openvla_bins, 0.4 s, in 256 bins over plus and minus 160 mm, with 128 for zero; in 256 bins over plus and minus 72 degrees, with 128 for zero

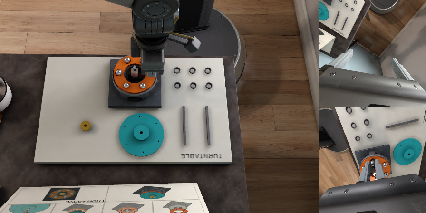R -20 -92 793, -3 37 93, 3 93 -37, 14. L 364 -110 552, -4 37 93, 92 -34 17, 110. Camera 1564, 3 -37 -93

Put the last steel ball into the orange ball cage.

128 131 136 128 128 128 1 128 128 128 128 128 128 255
